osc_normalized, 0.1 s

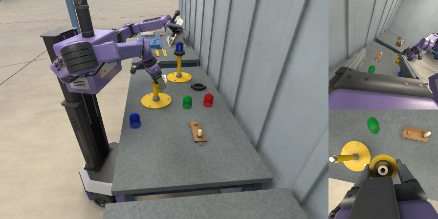R 427 -55 979, 29 22 -93, 61 -79 0, 73. L 479 261 1148, 50 -84 -20, -81 -54 22, 94. Base. Camera 644 -917 1418, -18 81 -56, 98 21 -3

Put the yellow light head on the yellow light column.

[-0.055, 0.132, 0.052, 0.008, -0.004, 0.089, -0.34, 0.000, 0.000, 0.000, 0.000, 0.000, 0.000, -1.00, 0.000, 0.000, 0.000]
